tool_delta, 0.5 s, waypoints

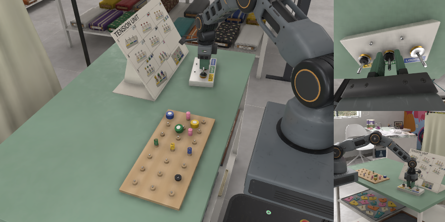R 135 650 1106, 0 100 0, 19 0 98, 26. Base. Camera 701, -3 63 77, 100 4 0

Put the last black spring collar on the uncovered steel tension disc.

R499497468500500500502 B500500500
